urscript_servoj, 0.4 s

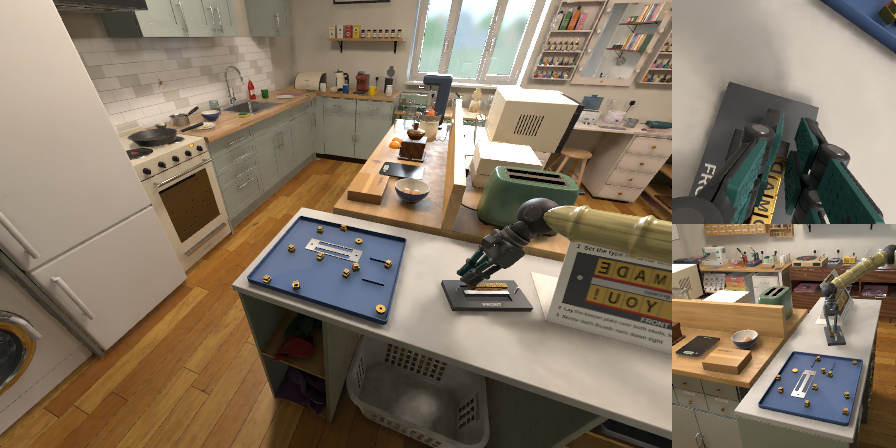R joints 126 71 43 109 -57 -62 -67, 651 -385 950, 0 46 -89, 100 -2 -1, 13. Torso joints 641. Base. Camera 138 -2 1506, 81 0 -59, -1 -100 0
servoj([2.1999, 1.2448, 0.7469, 1.9014, -1.0031, -1.0854, -1.1617])
rq_move(224)
set_torso([0.641])
set_base([0.000, 0.000, 0.0000])

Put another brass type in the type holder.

servoj([2.1953, 1.2497, 0.7407, 1.9036, -1.0092, -1.0781, -1.1664])
rq_move(235)
set_base([0.000, 0.000, 0.0001])
